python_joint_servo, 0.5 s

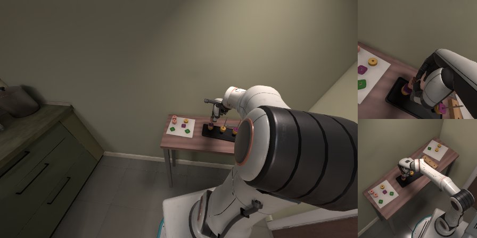R joints 29 -4 122 9 29 -22, 547 -211 141, 6 8 -100, 90 -43 2, 1, tips 25 50 155, 26 84 157, 8 62 105, -14 57 94, -30 56 84. Torso joints 491. Base. Camera 21 138 683, 71 -15 -68, -21 -98 0
arm.servo_j([0.513, -0.071, 2.135, 0.159, 0.500, -0.390])
arm.gripper.move(0.001)
arm.move_thumb(0.025, 0.050, 0.155)
arm.move_index(0.026, 0.084, 0.157)
arm.move_middle(0.008, 0.062, 0.105)
arm.move_ring(-0.014, 0.057, 0.094)
arm.move_little(-0.030, 0.056, 0.084)
torso.move(0.491)
base.move(0.000, 0.000, 0.000)

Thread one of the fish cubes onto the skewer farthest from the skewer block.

arm.servo_j([0.513, -0.012, 2.189, 0.279, 0.380, -0.454])
arm.gripper.move(0.004)
arm.move_thumb(0.024, 0.049, 0.156)
arm.move_index(0.025, 0.084, 0.157)
arm.move_middle(0.007, 0.062, 0.105)
